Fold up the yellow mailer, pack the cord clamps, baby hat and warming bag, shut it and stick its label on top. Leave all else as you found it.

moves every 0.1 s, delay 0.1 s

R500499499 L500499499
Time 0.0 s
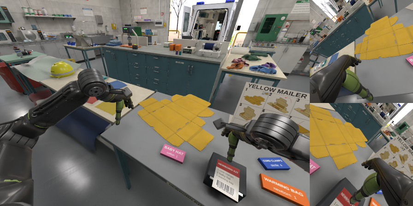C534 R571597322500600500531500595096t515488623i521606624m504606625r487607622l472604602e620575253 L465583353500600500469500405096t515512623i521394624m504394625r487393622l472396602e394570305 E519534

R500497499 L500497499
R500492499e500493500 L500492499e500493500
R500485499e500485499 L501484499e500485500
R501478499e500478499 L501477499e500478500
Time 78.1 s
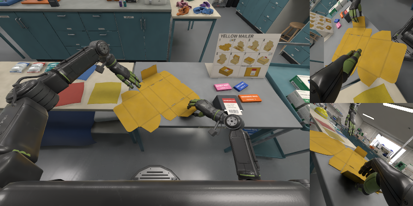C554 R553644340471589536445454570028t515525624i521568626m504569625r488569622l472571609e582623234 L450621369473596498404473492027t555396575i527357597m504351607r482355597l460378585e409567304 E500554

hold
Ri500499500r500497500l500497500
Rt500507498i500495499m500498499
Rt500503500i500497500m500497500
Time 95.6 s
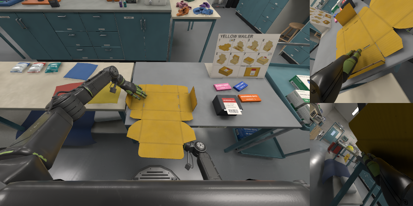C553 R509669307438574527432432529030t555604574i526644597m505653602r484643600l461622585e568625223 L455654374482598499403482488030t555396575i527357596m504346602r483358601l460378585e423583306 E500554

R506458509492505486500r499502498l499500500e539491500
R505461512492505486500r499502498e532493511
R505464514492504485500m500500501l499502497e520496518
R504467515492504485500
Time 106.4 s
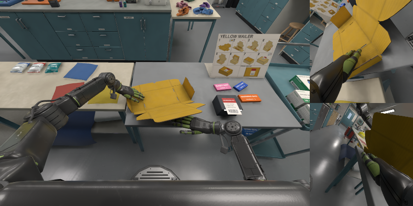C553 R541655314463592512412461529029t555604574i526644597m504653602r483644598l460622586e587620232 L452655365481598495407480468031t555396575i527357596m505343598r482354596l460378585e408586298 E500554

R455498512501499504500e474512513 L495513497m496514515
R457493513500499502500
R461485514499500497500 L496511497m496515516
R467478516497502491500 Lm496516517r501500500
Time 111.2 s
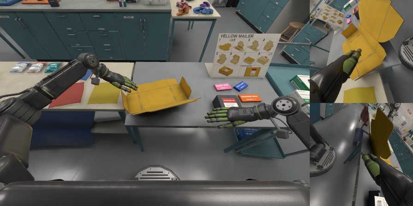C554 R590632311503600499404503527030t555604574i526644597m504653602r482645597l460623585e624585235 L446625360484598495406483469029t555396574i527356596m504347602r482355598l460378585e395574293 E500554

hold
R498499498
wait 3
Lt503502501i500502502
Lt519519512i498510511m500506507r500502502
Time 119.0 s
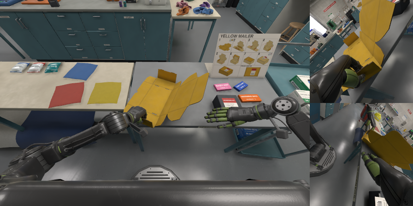C554 R590632311503600499404503527030t555604574i526644597m504653602r482645597l460623585e624585236 L485641322505599510462511408000t516457622i522444625m505444624r487444622l472444610e406611266 E500554

L534500492500481501500
L534499495500481501500
L534499497500481500500i498516493l501501499
L534499499500480500500
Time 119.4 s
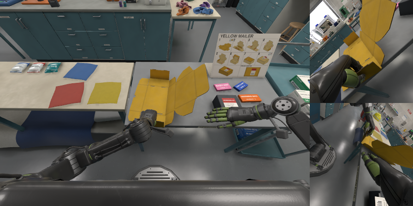C554 R590632311503600499404503527030t555604574i526644597m504653602r482645597l460623585e624585236 L500641320501599511490511401000t516457622i522444625m505444624r487444622l472444610e430621267 E500554

L534499501499480500500
L527499501500485500500t501489496i500508497m500503499r500501500l500501500
L513499500t501500500i501500500m500501500r500499500l500500501
Lt500502500i501498500m500498500r500498500l500497500
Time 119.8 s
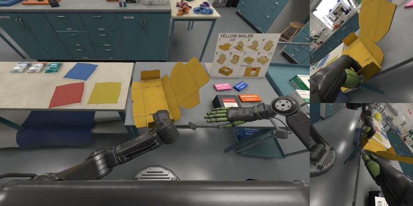C554 R589632311503600499404503527030t555604574i526644597m504653602r482645597l460623585e623585236 L512641320499599511514511402000t516457622i520444625m505444624r487444622l472444609e448622267 E500554

L498498500500500500500t500504500i501496500m500496500r500495500l500495500
Lt499512501i500489500m500489500r500488500l499486500
Lt499517501i500487500m500487500l500486500
Lt499514502m500490501r500490500l500489500
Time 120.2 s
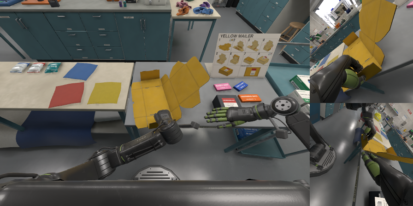C554 R589632311503600499404504527030t555604574i526644597m504653602r482645597l460623585e624585236 L512641321498599511514511402015t515466623i521436625m505436624r487435622l472434610e448622267 E500554

Lt500508501l501494499
hold
Ll500499500
Lt500501500
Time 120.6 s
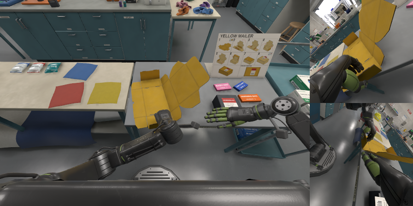C554 R589632311503600499404503527030t555604574i526644597m504653602r482645597l460623585e624585236 L512641321498599511514511402033t515477624i521429625m505429625r487428622l472426609e448622267 E500554

hold
L499498499
L499496499
L499486498e502497506
L499472496e506493513
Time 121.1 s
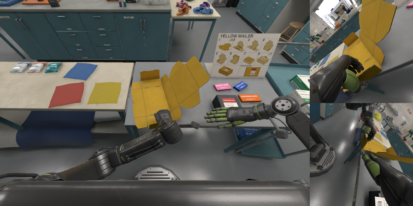C554 R589632311503600499404503527030t555604574i526644597m504653602r482645597l460623585e624585236 L512639320498599511514511402033t515477624i521429625m505429625r487428622l472426609e448621268 E500554

L497464496500502500500e504491518
L492466499500505500500e499492518
L483476506499509500500e485494514
L474488513499514500500
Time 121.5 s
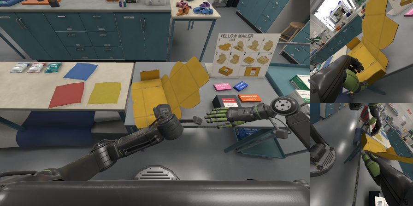C554 R589632311503600499404503527030t555604574i526644597m504653602r482645597l460623585e623585236 L509626321499599510507510401033t515477624i521429625m505429625r487428622l472426609e446618275 E500554

L469496517500518500500
L467499518500519500500
L467498518499519500500
L468498517499519500500
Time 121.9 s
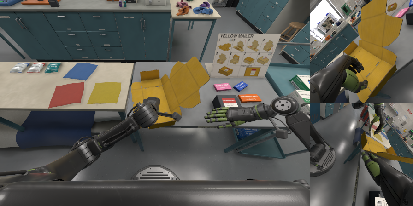C554 R589632311503600499404503527030t555604574i526644597m504653602r482645597l460623585e624585235 L496625329502600509480509402033t515477624i521429625m505429625r487428622l472426609e427615276 E500554

L468498517499519500500e454483502
L467498516499519501500
L467498515498519501500
L467498515498518501500
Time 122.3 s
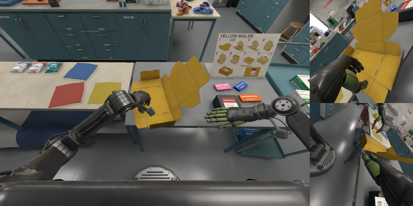C554 R590632311503600499404503527030t555604574i526644597m504653602r482645597l460623585e624585235 L482624336502600506453506412033t515477624i521429625m505429625r487428622l472426609e409607277 E500554

L467498514498518501500
L467497514498518502500
L467497514498518502500
L467498514497518502500
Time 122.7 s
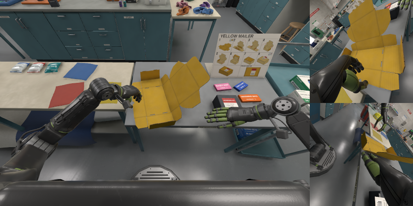C554 R590632311503600499404503527030t555604574i526644597m504653602r482645597l460623585e624585235 L468624342501600502432502427033t515477624i521429625m505429625r487428622l472426609e397598277 E500554

L474498511498514501500
L488498505499507500500
hold
hold
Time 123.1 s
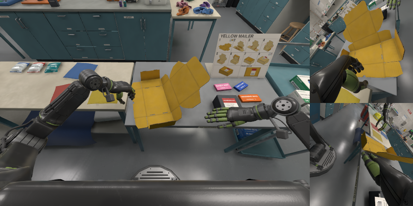C554 R590632311503600499404503527030t555604574i526644597m504653602r482645597l460623585e624585235 L462623345500600500423500436033t515477624i521429625m505429625r487428622l472426609e394594277 E500554

hold
hold
hold
Rt511492505i499495506m500498503r500499500
Rt523467521i498489513m500487512r501494506l501499502 L499499499
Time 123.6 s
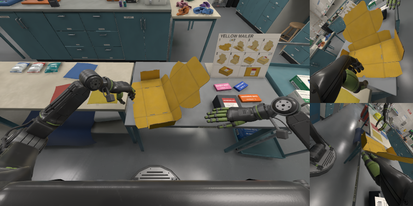C554 R590632311503600499404503527030t556604574i526643597m504653602r482645597l460623585e624585235 L462623345500600500423500436033t515477624i521429625m505429625r487428622l472426609e394594278 E500554

Rt514438538i496474521m500476518r503487512l503494507
Rt479416544i496473519m500464518r504479516l508488513
Rt441416529m500467512r504475516l509486513
Rt446446511i499486507m500479505l507491508
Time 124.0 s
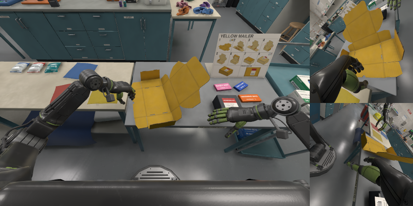C554 R590632311503600499404503527074t561529620i522616619m504620623r486627613l466614595e624585235 L462623345500600500423500436033t515477624i521429625m505429625r487428622l472426609e394594278 E500554

Rt468472498r501485506l503496503
Rt488490497l502496503
R496498499500501501500t496506500i500494502m500493500r500488502l502493504
R480498499502505503500t498515501i500488501m500488500r500486501l502490505
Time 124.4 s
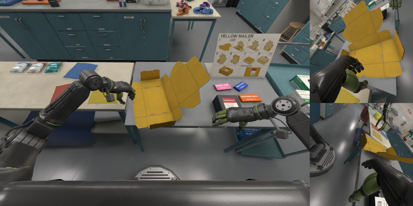C554 R590632311503600499404503527096t516489623i521606624m504606625r487608621l471605602e624585235 L462623345500600500423500436033t515477624i521429625m505429625r487428622l472426609e394594278 E500554

R462497499503509506500t500514501i500487501m500489500r500488500l501492504
R452496498504511507500t500511500i500489500m500488500r500489500
R450496498504511508500t500510500i500489500m500488500r500489500l500490503
R450497499504511508500t500510500i500489500m500488500r500488500l500481503e483524492
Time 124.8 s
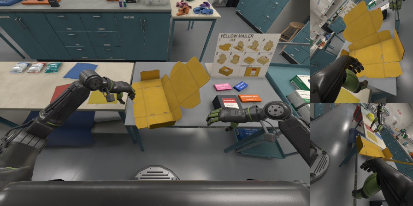C554 R574632311495600504408494539069t515506625i521590626m504591626r487591622l473595607e620592232 L462623345500600500423500436033t515477624i521429625m505429625r487428622l472426609e394594278 E500554

R451497499504511508500t500510500i500490500m500488500r500488500l500483502
R452496499505511508500t500509500i500489500m500488500r500488500l500488500
R452497498505511508500t500509500i500488500m500488500r500488500l500491500
R452497498504511507500t500509500i500494500m499494500r500495500l500496500e470530494
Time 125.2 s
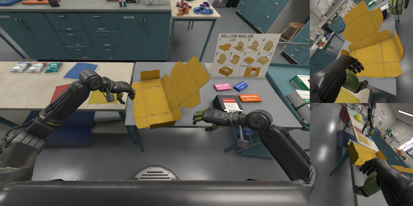C554 R553631311485598512417481553042t515518625i521575626m505575626r487575622l472575609e611603229 L462623345500600500423500436033t515477624i521429625m505429625r487428622l472426609e394594278 E500554

R454497499503512507500t500503500i500494500m499495500r500494500l500497500e464532495
R458497500502512505500t500504500m500497500e460531497
R463497501500513503500t500506498i500494499m500497499e458528499
R469497503498514500500t500501500i500499500m500499500e456526503
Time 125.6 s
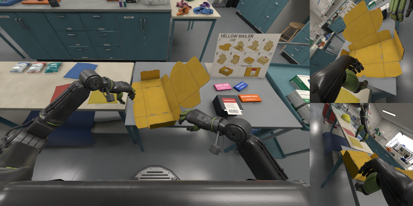C554 R534630312480596518430473566028t515525625i521568626m504568626r487568622l472571609e595616228 L462623345500600500423500436033t515477624i521429625m505429625r487428622l472426609e394594278 E500554

R473498504497514498500t499500500e454523506
R476498504496515498500t500499500e453521509
R478498504495515497500i500501500e454517511
R478498505495515497500e461512515
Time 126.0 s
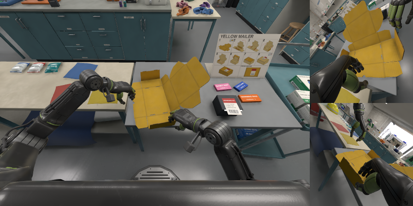C554 R522630313486598517446478581026t515527624i521567626m504568626r487568622l472570609e575625231 L462623346500600500423500436033t515477624i521429625m505429625r487428622l472426609e394594278 E500554

R478498505495516497500e468507519
R479498505495516497500e471505522
R479498505495515497500e473503524
R480501504495514497500e478501524
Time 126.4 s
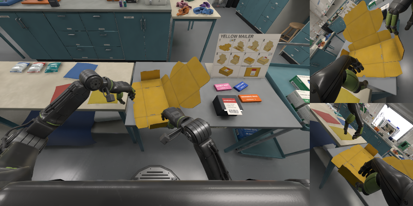C554 R513630316494599512466487593026t515527624i521568626m504568626r487568622l472570609e562627240 L462623345500600500423500436033t515477624i521429625m505429625r487428622l472426609e394594278 E500554

R483505504496512497500e485500521
R489512503498508498500e499499514
R495519503499504500500e512499508
R499524502499501500500e520498505
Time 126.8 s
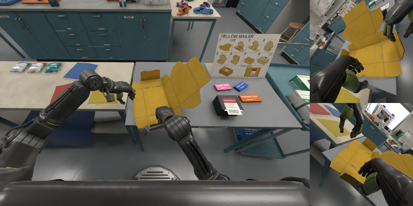C554 R507634317499600508481492598026t515527624i521568626m504568626r487568622l472570609e561627246 L462623345500600500423500436033t515477624i521429625m505429625r487428622l472426609e395594277 E500554

R500525502e520497504
R500516501e513498503
hold
R501499499
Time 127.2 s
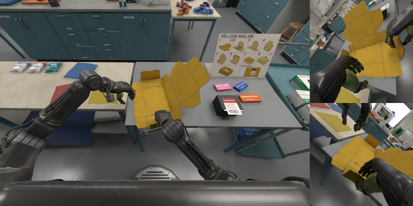C554 R507642318499600507481493598026t515527624i521568626m504568626r487568622l472570609e566626247 L462623345500600500423500436033t515477624i521429625m505429625r487428622l472426609e394594277 E500554

Ri500498500m500499500r500498500l500497500
Rt500506499i500495499m500497499
Rt500502501i500498500m500497500
Rt501508499i499495499m500497499
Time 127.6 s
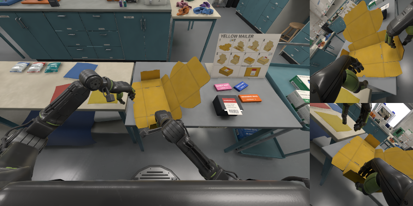C554 R507642318499600507481493598020t515529624i521564625m504566625r487566622l472568609e566626247 L462623345500600500423500436033t515477624i521429625m505429625r487428622l472426609e394594278 E500554

Rt500501501i500498500m500497500r500497500l500497500
Rt500504499i500497499
Rt501511496i500493498m500496499
Rt500503499i500499500m500499500
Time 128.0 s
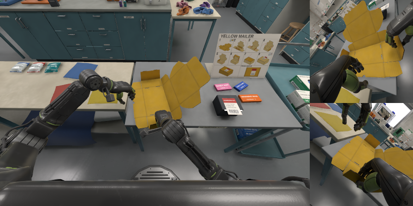C554 R507642318499600507481493598013t516534624i521561625m504562625r487563622l472565609e566626247 L462623345500600500423500436033t515477624i521429625m505429625r487428622l472426609e394594278 E500554

Rt500506498i500497499m500499499r500495500l500495500
Rt501512496i500494498m500497499r500497500l500497500
Rt502522490i499488495m501494497
Rr500498500l501498500
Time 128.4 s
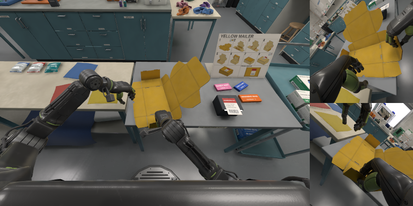C554 R507642318499600507481493598000t516543621i521557623m504559624r487560622l472562609e566626247 L462623345500600500423500436033t515477624i521429625m505429625r487428622l472426609e394594278 E500554

Rt502517492i499488495m500496498r500497500l501497500
Rt502516493i500487495m500496499r500497500
Rm500495499r501495498l500498500
Rt502517492i500486495r501495498l500498500
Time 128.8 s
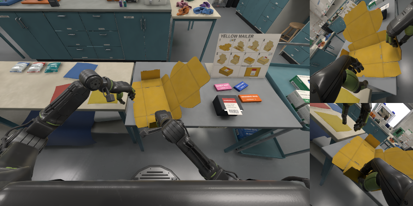C554 R507642318499600507481492598000t516544621i521557624m504557624r488557622l473558609e566626247 L462623345500600500423500436033t515477624i521429625m505429625r487428622l472426609e394594278 E500554

Rt502518492i499485495m500494498l500498500
hold
Rt502520491m500494498r500497499l500498500
Rt502521490i498485494
hold
Rt502522489i499484493m501494497l501497499
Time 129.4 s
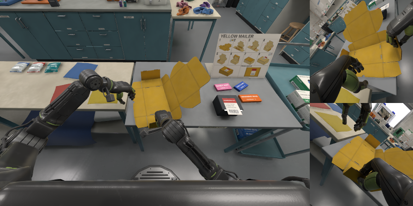C554 R507642318499600507481492598000t516543622i520556625m504556624r487556622l472556610e566626247 L462623345500600500423500436033t515477624i521429625m505429625r487428622l472426609e394594278 E500554

hold
hold
R502499500
hold
